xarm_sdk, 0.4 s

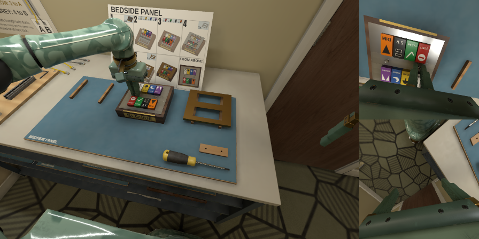R 378 -329 164, 0 1 -100, 41 91 1, 110. L 561 273 67, 1 0 -100, -1 100 0, 8. Base. Head 12 52. Camera 157 15 474, 60 13 -79, 21 -98 0
right.set_servo_cartesian([377.7, -328.6, 163.7, 179.4, -0.2, 155.6])
right.set_gripper_position(850)
left.set_servo_cartesian([561.4, 273.2, 67.3, -180.0, 0.4, -179.4])
left.set_gripper_position(62)
base.move(0.0, 0.0, 0.0)
head.move(11.9, 52.0)

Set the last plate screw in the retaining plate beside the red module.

right.set_servo_cartesian([375.0, -291.3, 157.0, 179.8, -0.3, 124.2])
right.set_gripper_position(765)
left.set_servo_cartesian([560.9, 273.2, 74.4, -179.9, 0.4, -179.4])
left.set_gripper_position(178)
base.move(0.0, -0.1, 0.0)
